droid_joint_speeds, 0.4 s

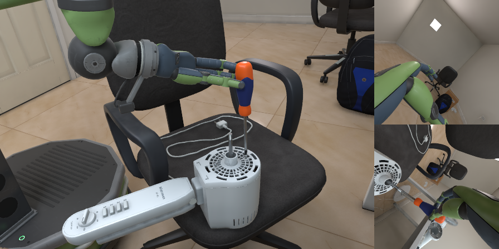R joints 111 57 1 110 -68 -82 -98, 40 -788 770, 19 -97 -17, 95 23 -22, 21, tips 25 49 145, 23 86 145, 5 82 146. L joints -20 52 1 139 -4 -83 56, 532 -86 1014, 38 -88 -27, -92 -36 -12, 118, tips 15 27 141, 23 -110 144, 6 -110 144. Torso joints 525. Camera -432 -980 987, 72 47 -52, 50 -86 -10

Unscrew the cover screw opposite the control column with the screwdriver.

[-0.04, 0.07, -0.18, -0.45, -0.63, -0.12, 0.29, 0.95, 0.000, 0.000, 0.000, 0.000, 0.000, 0.000, 0.000, 0.000, 0.000, 0.00, 0.00, 0.00, 0.00, 0.00, 0.00, 0.00, 0.00, 0.000, 0.000, 0.000, 0.000, 0.000, 0.000, 0.000, 0.000, 0.000, 0.000]
